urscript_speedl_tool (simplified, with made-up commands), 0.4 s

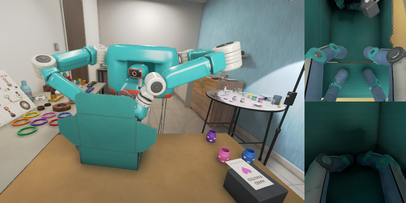R -246 406 481, 10 90 -42, -77 -20 -61, 12, tips 0 -12 122, 12 0 122, 0 14 123, -14 0 122. L -89 284 492, -49 87 4, -55 -35 76, 36, tips 0 25 123, 25 0 123, 0 -25 123, -25 0 123. Base. Camera 425, 2 32 95, 100 -6 0

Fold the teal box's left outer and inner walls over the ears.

right: speedl(in_tool([0.000, 0.000, 0.000, 0.00, 0.00, 0.00]), a=5)
right: rq_move(255)
right: set_thumb([0.000, 0.000, 0.000])
right: set_index([0.000, 0.000, 0.000])
right: set_middle([0.000, 0.000, 0.000])
right: set_ring([0.000, 0.000, 0.000])
left: speedl(in_tool([-0.112, -0.111, -0.168, 0.08, -0.08, 0.00]), a=5)
left: rq_move(181)
left: set_thumb([0.000, 0.000, 0.000])
left: set_index([0.000, 0.000, 0.000])
left: set_middle([0.000, 0.000, 0.000])
left: set_ring([0.000, 0.000, 0.000])
set_base([0.000, 0.000, 0.000])
